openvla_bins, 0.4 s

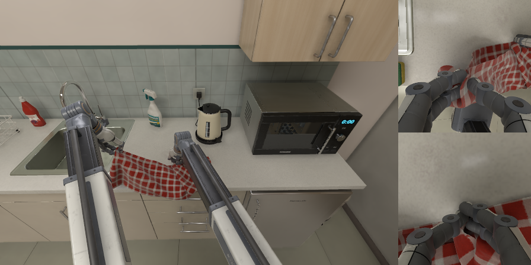R -132 161 972, -24 55 80, 97 16 18, 0, tips 0 -4 146, 12 1 147, -12 8 146. L -361 81 778, 20 60 77, 98 -16 -13, 0, tips 0 11 146, 12 -5 147, -12 -7 147. Camera 763, 0 -77 -63

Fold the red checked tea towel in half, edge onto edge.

128 128 128 128 128 128 0 128 128 128 128 128 128 128 128 128 125 124 125 128 133 125 0 128 128 128 128 128 128 128 128 128
